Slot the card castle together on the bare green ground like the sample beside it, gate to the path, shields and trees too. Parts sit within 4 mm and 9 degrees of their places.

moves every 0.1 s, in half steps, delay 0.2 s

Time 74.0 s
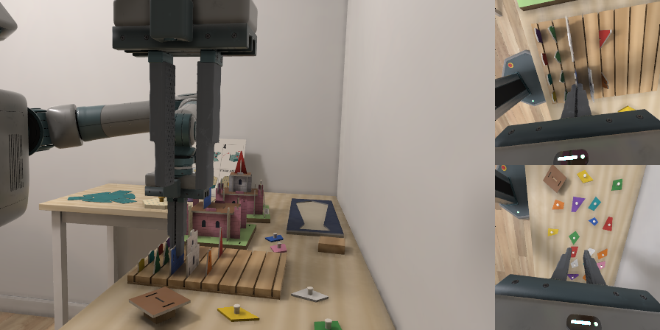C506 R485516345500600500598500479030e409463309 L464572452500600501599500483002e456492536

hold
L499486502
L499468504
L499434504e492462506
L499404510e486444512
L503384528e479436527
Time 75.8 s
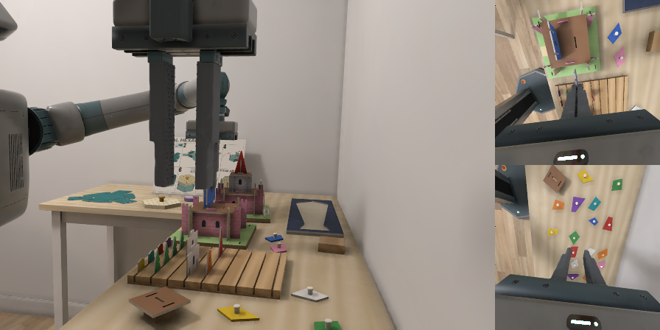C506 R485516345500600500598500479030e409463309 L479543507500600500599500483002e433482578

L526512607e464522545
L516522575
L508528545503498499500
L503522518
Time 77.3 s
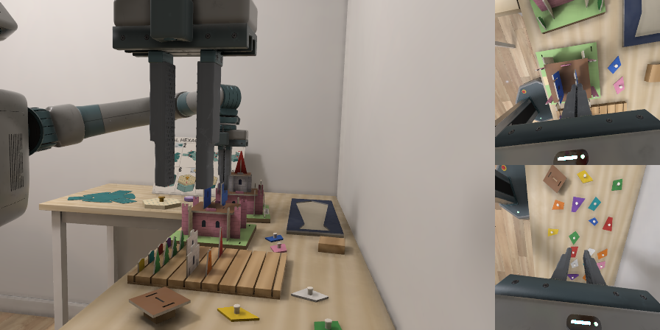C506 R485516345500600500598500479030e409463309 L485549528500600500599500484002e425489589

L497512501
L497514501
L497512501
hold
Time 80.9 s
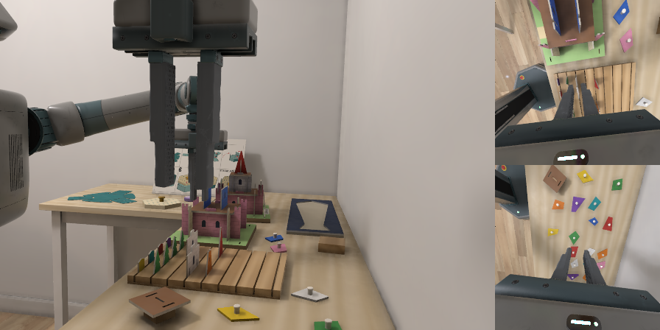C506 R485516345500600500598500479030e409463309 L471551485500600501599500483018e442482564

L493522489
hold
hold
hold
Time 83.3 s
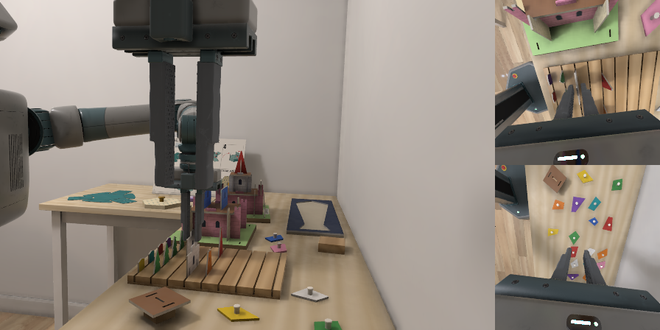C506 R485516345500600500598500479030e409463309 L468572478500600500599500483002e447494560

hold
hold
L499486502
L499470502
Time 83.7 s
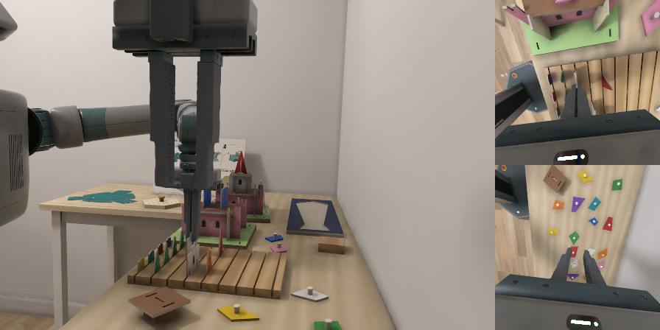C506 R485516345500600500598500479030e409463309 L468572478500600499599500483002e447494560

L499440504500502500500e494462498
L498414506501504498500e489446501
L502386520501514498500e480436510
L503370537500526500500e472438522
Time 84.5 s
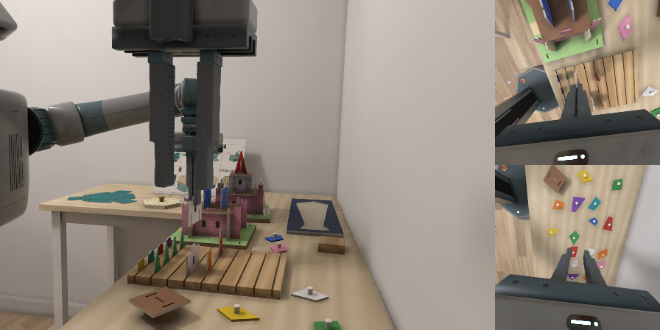C506 R485516345500600500598500479030e409463309 L470544485500600499594499466002e440479566

L514448593500572500500e464506553
L515474595500574500500
L515490595500574500500
L515496595500574500500
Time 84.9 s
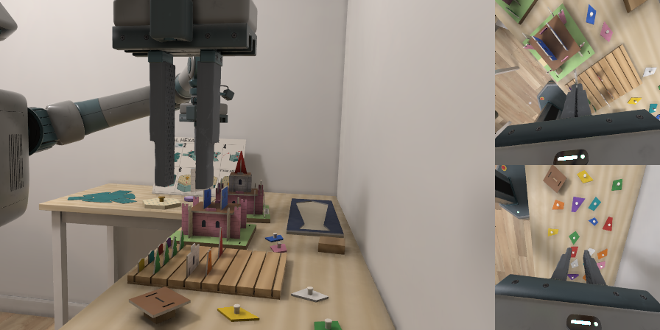C506 R485516345500600500598500479030e409463309 L472531500500600499572500431002e433478576

L515498595501574498500
L515500595503574499500
L516500594503574499500e465518541
L514500591502572501500e460498537
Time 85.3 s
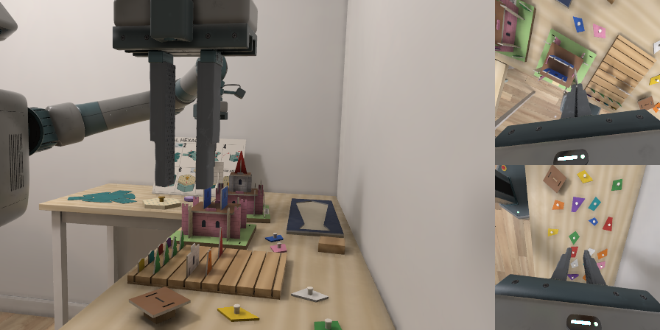C506 R485516345500600500598500479030e409463309 L476530516500600499536499407002e427484585

L511500582500564500500e462492532
L509504568500552500500
L506512546501536498500
L504518527501522498500
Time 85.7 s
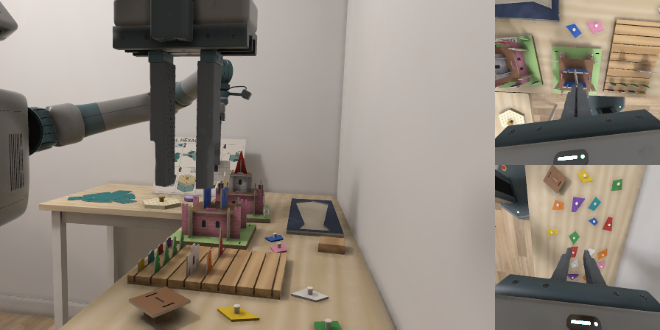C506 R485516345500600500598500479030e409463309 L478530531499600500496500400002e421484591

L501516511
L499508504
hold
hold
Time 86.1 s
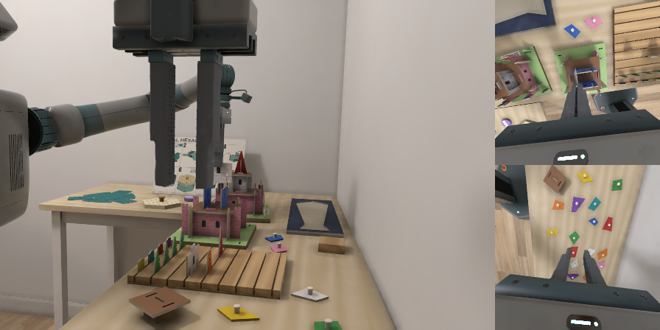C506 R485516345500600500598500479030e409463309 L479533536500600500483500401002e419486593

hold
hold
L498498499
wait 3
L495500503
L495504503
L495510503
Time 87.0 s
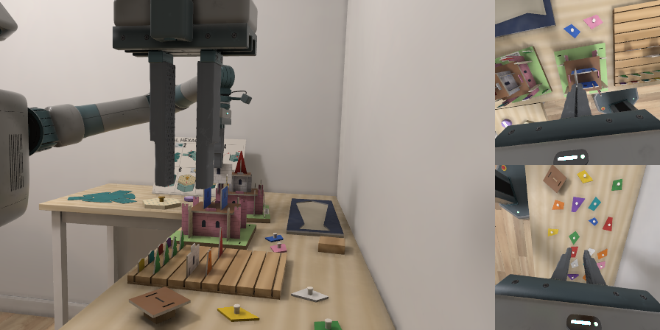C506 R485516345500600500598500479030e409463309 L479533536500600500483500401002e419486593

L497512501
L497514501
L497512501
L497512501
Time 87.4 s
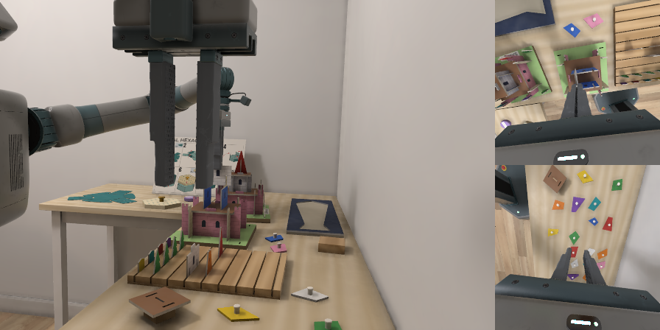C506 R485516345500600500598500479030e409463309 L479535536500600500483500401002e419487594

L497512501
L497514501
L498514499
L498514499
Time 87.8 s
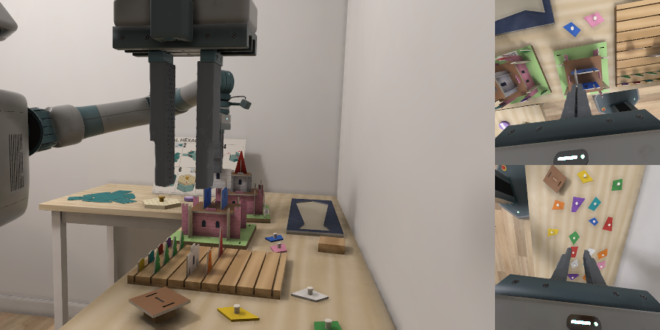C506 R485516345500600500598500479030e409463309 L479538536500600500483500401002e419489594

L498512499
L497512501
L497512501
L497514501
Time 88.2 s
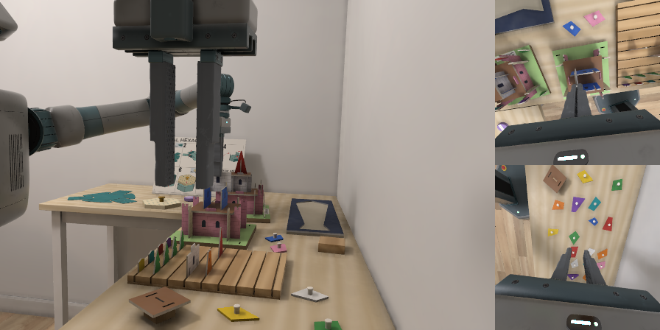C506 R485516345500600500598500479030e409463309 L479540536500600500483500401002e419490594

L497514501
L497512501
L497512501
L498512499
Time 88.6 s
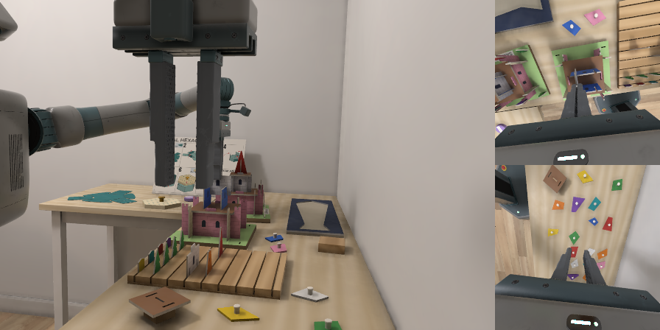C506 R485516345500600500598500479030e409463309 L479543536500600500483500401002e419491595

L498514499
L498514499
L497514501
L497512501
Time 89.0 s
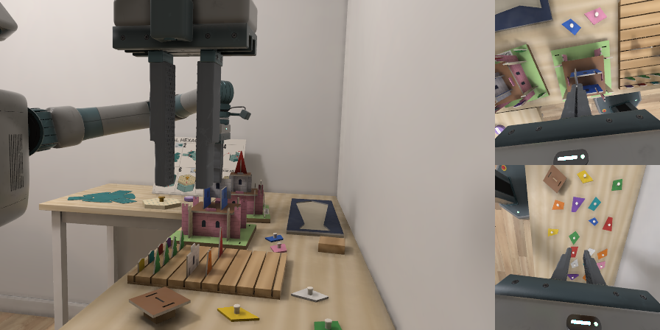C506 R485516345500600500598500479030e409463309 L479545536500600500483500401002e419492595

L497512501
L498512499
L498512499
L498512499
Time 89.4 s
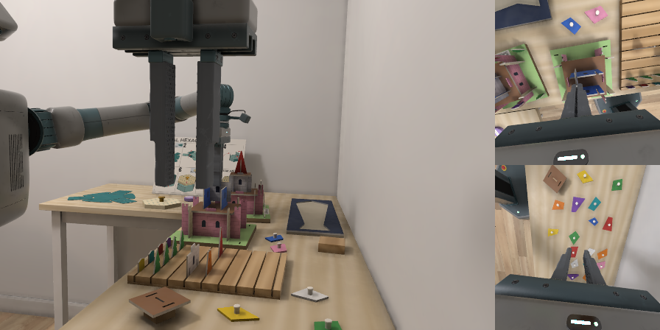C506 R485516345500600500598500479030e409463309 L479548536500600500483500401002e419494595

L497512501
L497510501
hold
hold
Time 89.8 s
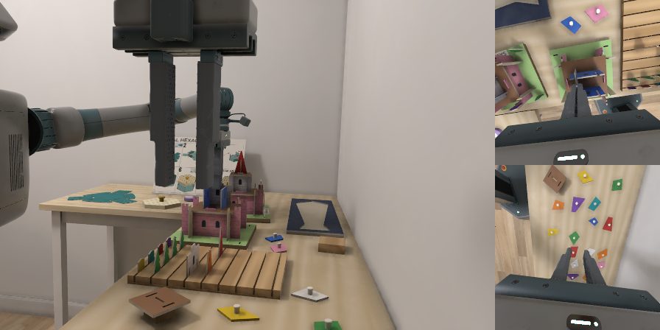C506 R485516345500600500598500479030e409463309 L479550536500600500483500401002e419495595

hold
L498500499500500500516
Le503494497
hold
hold
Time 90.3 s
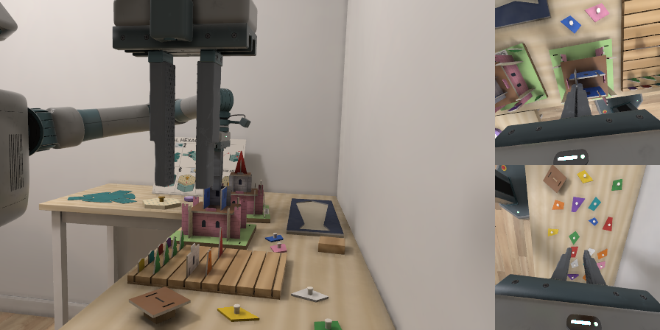C506 R485516345500600500598500479030e409463309 L479551536500600500483500401018e419495595

hold
hold
L497488501
L497474501
L498452499
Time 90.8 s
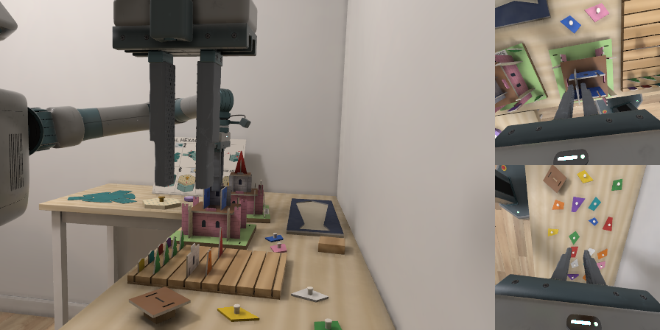C506 R485516345500600500598500479030e409463309 L479551536500600500483500401018e419494595

L497436495500498500500
L497436482500492500500
L495448465500482500500
L495466439500468500500
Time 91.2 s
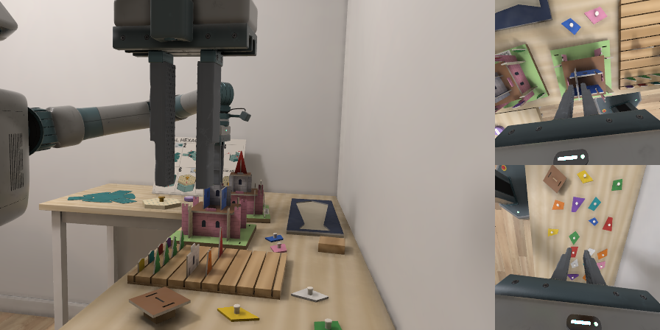C506 R485516345500600500598500479030e409463309 L479543535500600500484500401018e419490594

L493482413500454500500e543470453
L491494392500444500500
L491498381500436500500
L488498376500434500500
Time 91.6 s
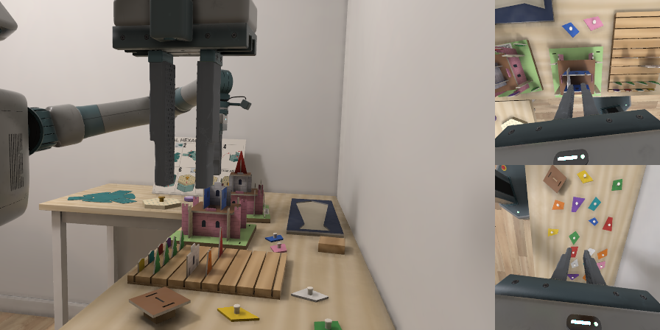C506 R485516345500600500598500479030e409463309 L478537524500600500504500400018e425485587

L489498374500432500500e560472421
L489498374500432500500e557470416
L489498374498432499500e555470409
L488502376498432499500e551474407
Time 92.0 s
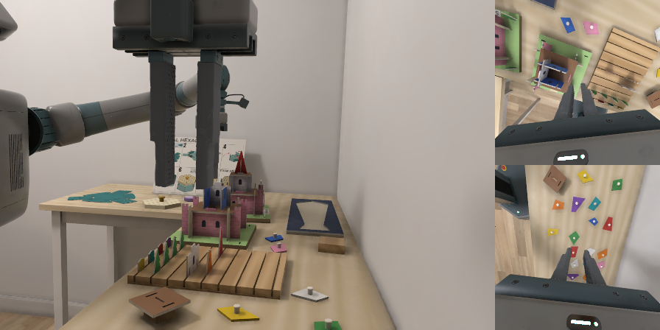C506 R485516345500600500598500479030e409463309 L477537506500600501537500407018e433482578

L491506375498434499500e548474404
L491522375498434499500e548484400
L488542376498434499500e546494397
L487572378498434499500
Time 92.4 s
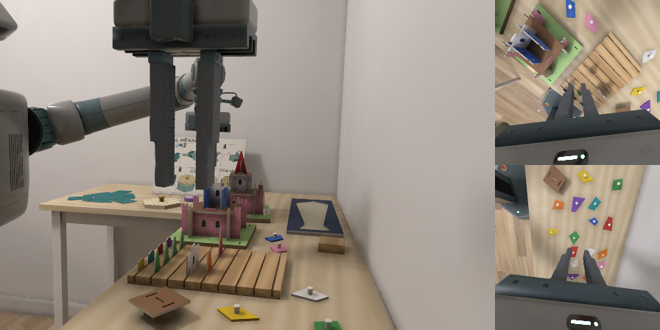C506 R485516345500600500598500479030e409463309 L475538484500600500570500429018e442476562

L490594383498436499500
L491600398498444499500
L491594417498454499500
L495572446498468499500
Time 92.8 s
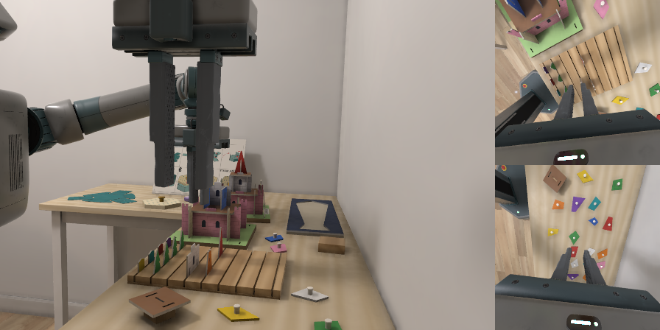C506 R485516345500600500598500479030e409463309 L474551460500600500594500465018e452479540

L495550469498482499500e514522465
L498524487498492499500e506508481
Le502504492
hold
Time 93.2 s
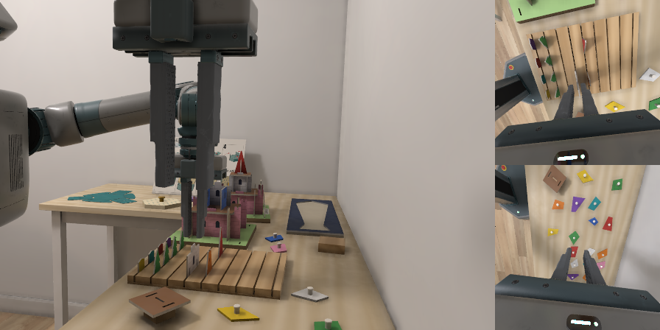C506 R485516345500600500598500479030e409463309 L473563451500600500598500482018e455483533

hold
hold
hold
hold
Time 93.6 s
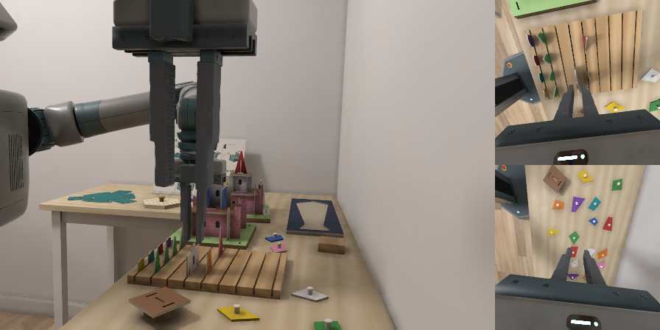C506 R485516345500600500598500479030e409463309 L473564450500600500599500483018e455484533

L497498503
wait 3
L497506501
L497514503
L497530503
L499538504
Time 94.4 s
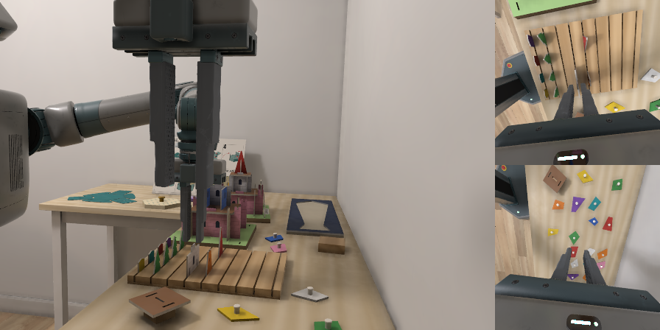C506 R485516345500600500598500479030e409463309 L473564451500600500599500483018e455484533

L499538502
L497530501500498500500
L497516501
hold
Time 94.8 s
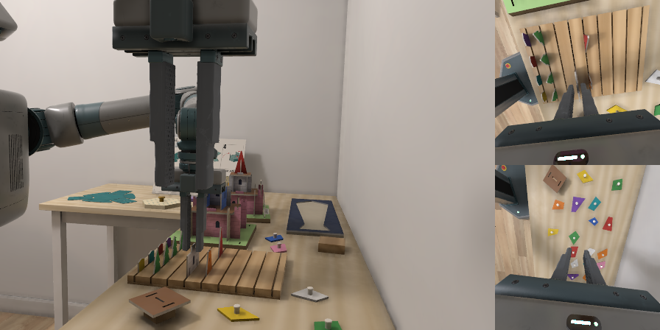C506 R485516345500600500598500479030e409463309 L473570451500600500599500483018e456488533

hold
L497498501500500500482
hold
hold
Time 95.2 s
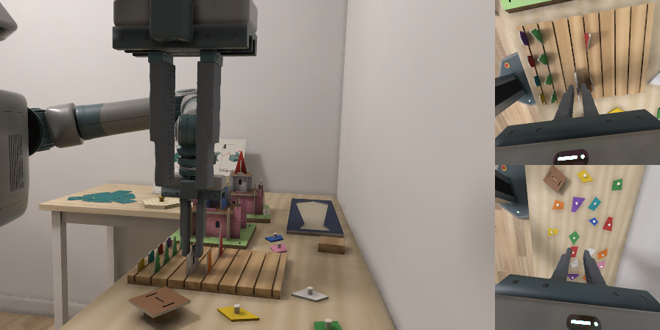C506 R485516345500600500598500479030e409463309 L473572451500600500599500484018e456489533

hold
hold
hold
L497486501
L499470502
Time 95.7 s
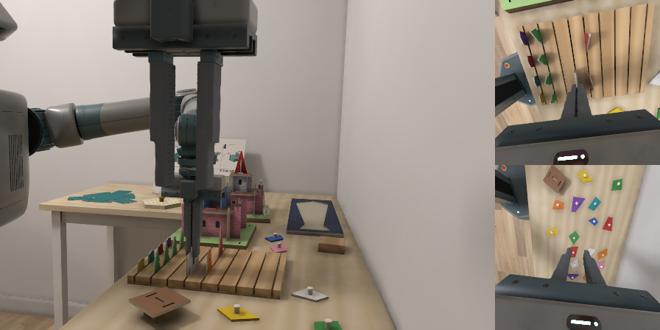C506 R485516345500600500598500479030e409463309 L473572451500600500599500483002e456489533

L499438504
L499410508501504498500e488450504
L499384521501512498500e479436518
L500368540500524500500e472432533
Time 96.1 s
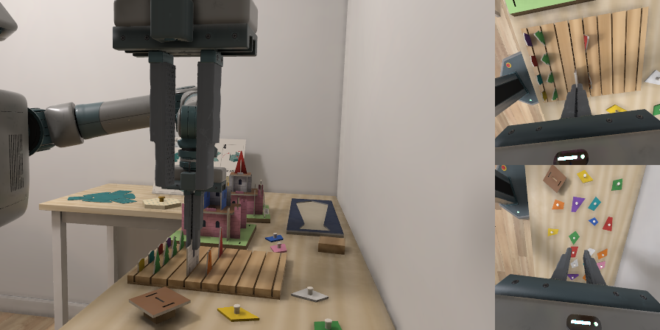C506 R485516345500600500598500479030e409463309 L473564451500600500599500483002e455484534

L501364568500540500500e467442556
L502368591500556500500e463456574
L502392608500566500500e461472586
L502418616502572501500e462490589
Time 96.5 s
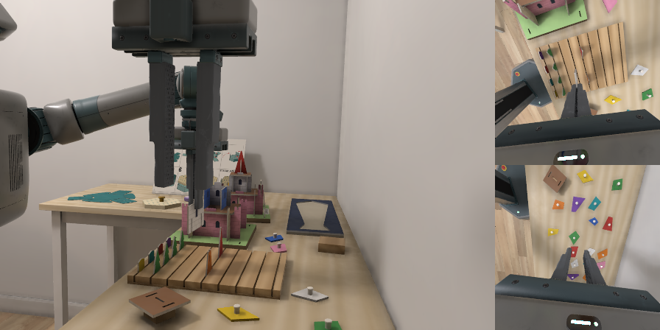C506 R485516345500600500598500479030e409463309 L473541460501600500593499463002e449473543

L503450619502572501500e464508589
L505474620502574501500e464522589
L505490620502574501500e462530591
L504498621502574501500
